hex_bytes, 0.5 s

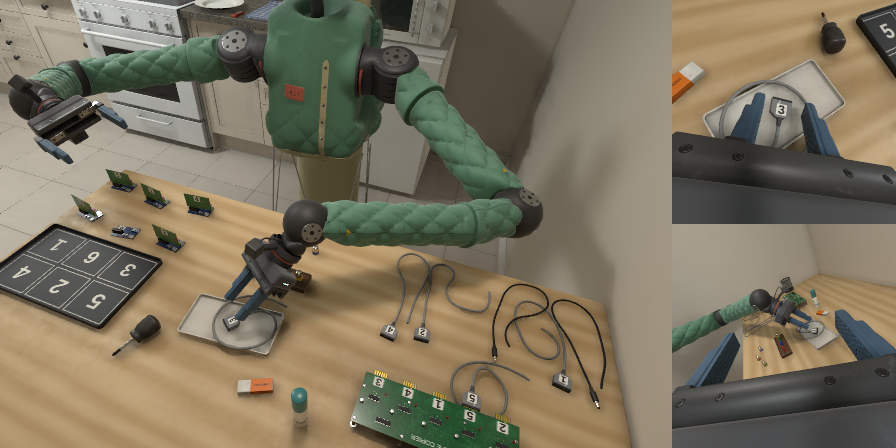R -453 398 649, 82 7 -57, -57 18 -80, 110. L -166 615 428, -63 67 -40, -54 0 84, 43. Camera 1496, 3 68 73, 100 -4 0

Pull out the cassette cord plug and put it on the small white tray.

8037FA7FB8008008000008E380B3FB8077FB801000
